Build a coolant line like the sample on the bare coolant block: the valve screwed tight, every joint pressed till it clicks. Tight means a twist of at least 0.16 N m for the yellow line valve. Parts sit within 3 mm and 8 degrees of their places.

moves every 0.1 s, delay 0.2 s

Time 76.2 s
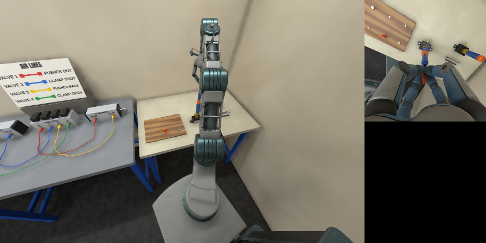C548 R531598421500600500600500497007t500487656i511500657m500512656r485500657e530561354

R499514500
R499513500
R500512499m499461467
R500511500
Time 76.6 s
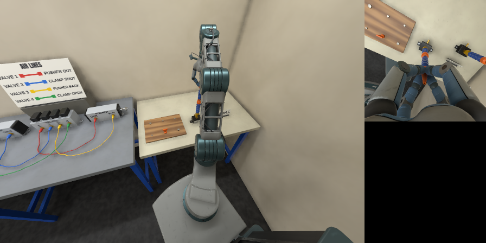C548 R530604421500600500600500497007t500487656i511500657m500512656r485500657e530560351

R499514501
Rm499461468
Rt500526482i461500467m500462468r540500468
hold
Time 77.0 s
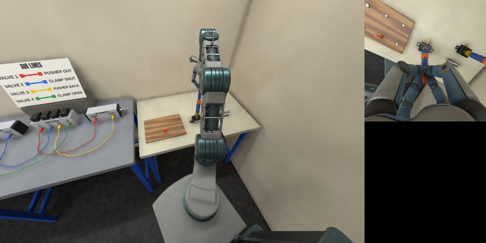C548 R530607421500600501600500497007t500487656i511500657m500512656r486500656e530559351

R499510501
hold
R499509501
R499506501
R499503501
R499500501
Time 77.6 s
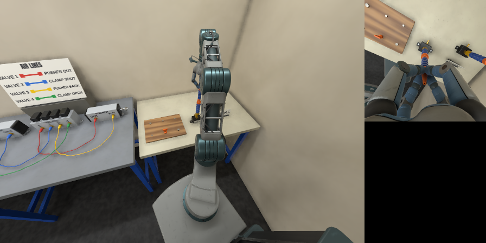C548 R530607421500600501600500497006t500487656i511500656m500512656r485500657e530559351

R499497501
hold
hold
hold
